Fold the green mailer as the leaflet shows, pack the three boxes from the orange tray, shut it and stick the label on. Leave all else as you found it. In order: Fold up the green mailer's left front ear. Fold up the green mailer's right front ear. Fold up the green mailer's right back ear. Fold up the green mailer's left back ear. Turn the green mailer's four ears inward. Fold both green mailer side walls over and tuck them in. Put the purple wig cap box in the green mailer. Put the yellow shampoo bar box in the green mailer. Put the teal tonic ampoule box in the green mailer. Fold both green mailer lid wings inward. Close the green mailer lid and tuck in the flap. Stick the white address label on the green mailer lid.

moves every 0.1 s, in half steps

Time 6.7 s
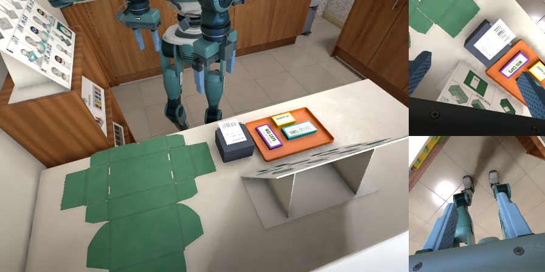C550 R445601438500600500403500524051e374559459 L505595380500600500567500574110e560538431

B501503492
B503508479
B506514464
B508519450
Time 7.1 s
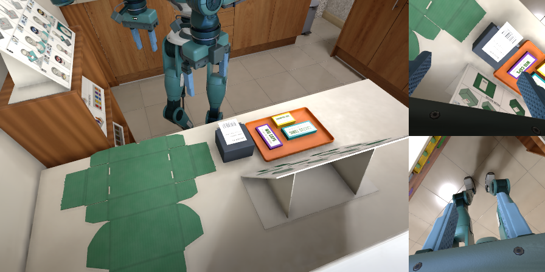C550 R443601438500600500405500531051e373559463 L498595375500600500573500569110e557538424

B510523439
B511526431
B512527428
B512527429
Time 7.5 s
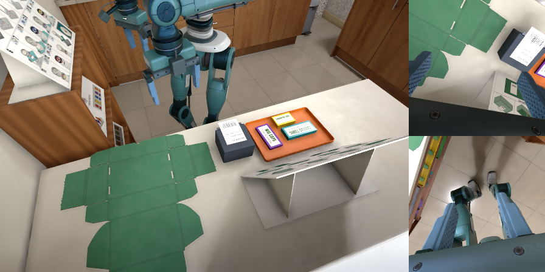C550 R435601438500600500413500550051e372559476 L476595366500600500585500552110e545538402

B511525433
B510522439
B508519449
B506514462
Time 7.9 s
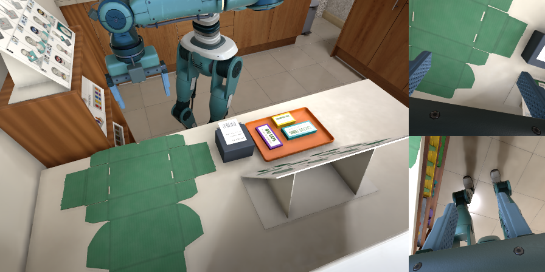C550 R429601440500600500423500564051e374559489 L457595361500600500593500537110e530538384

B504509476
hold
hold
hold
